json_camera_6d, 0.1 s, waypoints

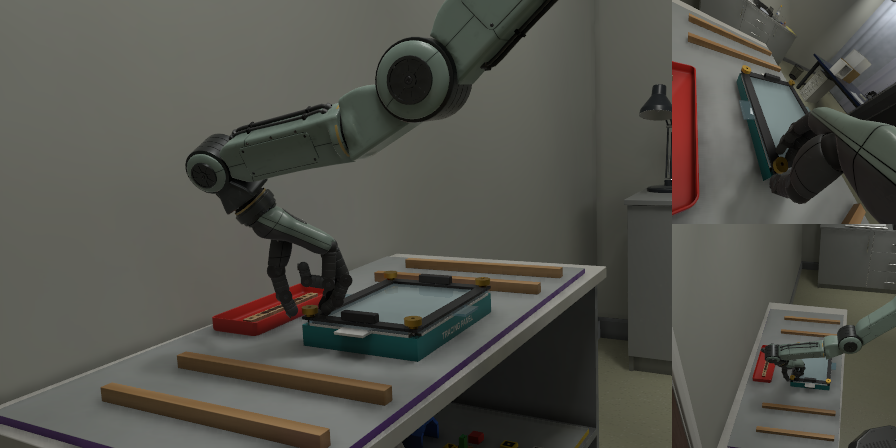R -43 124 1171, 7 99 15, 98 -9 17, 33, tips 19 30 148, 31 82 150, 8 83 149, -13 49 76. Base. Camera 370, -6 -99 -15
{"arm": {"position": [-0.043, 0.124, 1.171], "rotation": [-0.177, -0.133, 0.975, 0.982, -0.091, 0.166], "gripper": 0.033, "thumb": [0.019, 0.030, 0.148], "index": [0.031, 0.082, 0.150], "middle": [0.008, 0.083, 0.149], "ring": [-0.013, 0.049, 0.076]}, "base": [0.000, 0.000, 0.000]}

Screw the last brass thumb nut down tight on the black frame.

{"arm": {"position": [-0.043, 0.124, 1.170], "rotation": [-0.180, -0.133, 0.975, 0.982, -0.086, 0.170], "gripper": 0.034, "thumb": [0.020, 0.030, 0.148], "index": [0.031, 0.082, 0.150], "middle": [0.008, 0.083, 0.149], "ring": [-0.013, 0.049, 0.079]}, "base": [0.000, 0.000, 0.001]}
